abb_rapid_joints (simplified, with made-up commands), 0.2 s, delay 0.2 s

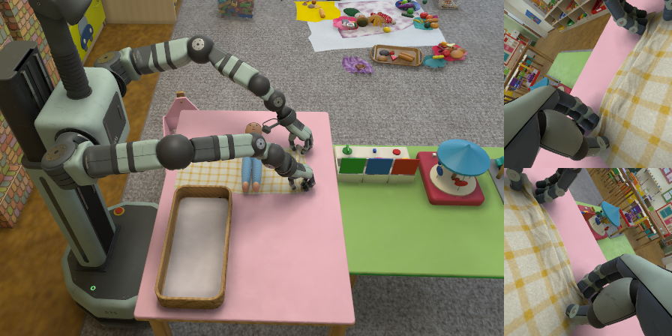R joints 106 4 45 54 29 -13 -43, 688 -50 13, 1 0 -100, 93 37 1, 20, tips 12 20 105, 18 53 106, 3 52 106, -10 52 102. L joints 106 13 51 58 34 -9 -49, 689 109 13, 1 0 -100, -95 31 -1, 18, tips 12 -21 105, 17 -51 105, 3 -52 105, -11 -53 102. Torso joints 544. Base. Camera 606 -958 1057, -5 68 -73, 100 6 -1
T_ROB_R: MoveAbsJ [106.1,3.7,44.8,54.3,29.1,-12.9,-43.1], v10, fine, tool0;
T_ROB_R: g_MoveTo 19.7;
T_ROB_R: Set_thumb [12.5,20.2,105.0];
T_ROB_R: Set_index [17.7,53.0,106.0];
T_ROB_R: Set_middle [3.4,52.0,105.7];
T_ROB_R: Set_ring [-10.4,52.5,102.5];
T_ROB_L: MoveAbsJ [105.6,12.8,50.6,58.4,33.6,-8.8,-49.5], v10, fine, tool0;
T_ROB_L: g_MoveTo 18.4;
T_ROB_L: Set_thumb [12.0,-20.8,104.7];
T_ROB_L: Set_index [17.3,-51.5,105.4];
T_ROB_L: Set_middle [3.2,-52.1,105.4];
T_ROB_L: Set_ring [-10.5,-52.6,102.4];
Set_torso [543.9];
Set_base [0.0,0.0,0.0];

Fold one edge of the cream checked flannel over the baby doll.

T_ROB_R: MoveAbsJ [106.8,5.2,45.0,57.8,28.9,-10.7,-42.6], v80, fine, tool0;
T_ROB_R: g_MoveTo 0.0;
T_ROB_R: Set_thumb [15.7,49.9,93.5];
T_ROB_R: Set_index [16.7,33.6,98.3];
T_ROB_R: Set_middle [3.4,40.9,101.6];
T_ROB_R: Set_ring [-10.4,42.6,102.4];
T_ROB_L: MoveAbsJ [105.9,14.2,50.6,61.3,33.3,-7.1,-49.1], v60, fine, tool0;
T_ROB_L: g_MoveTo 0.0;
T_ROB_L: Set_thumb [15.6,-49.9,94.4];
T_ROB_L: Set_index [16.8,-33.8,99.2];
T_ROB_L: Set_middle [3.7,-41.0,101.8];
T_ROB_L: Set_ring [-10.5,-42.7,102.4];
Set_base [-0.1,0.0,0.0];
